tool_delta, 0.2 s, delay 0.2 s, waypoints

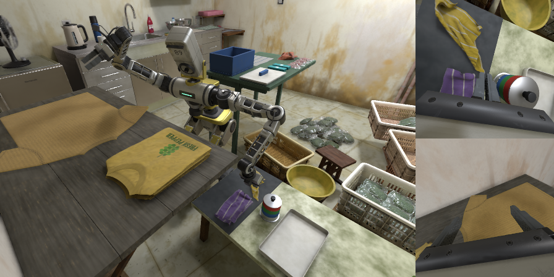R -544 253 978, -75 46 -47, -54 -1 84, 110. L 244 873 823, 37 89 25, 73 -12 -67, 4. Base. Camera 1003, -1 56 83, 100 2 0

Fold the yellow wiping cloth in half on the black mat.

R500500500 L500500499498500503503 B500500499
